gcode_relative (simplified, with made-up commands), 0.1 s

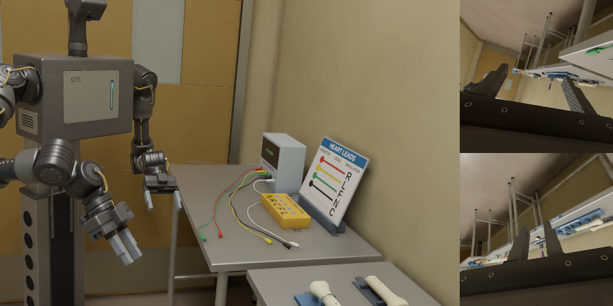R 681 -281 174, 62 18 -76, -28 96 0, 24. L 400 96 107, 75 -42 -51, 45 89 -8, 89. Base. Camera 1401 -897 688, -58 77 -26, 78 62 9

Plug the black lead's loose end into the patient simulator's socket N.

T1 G91 G1 X-0.2 Y0.3 Z0.2
T2 G91 G1 X16.4 Y15.8 Z-1.2 A0.5 B0.6 C0.1 S81.2
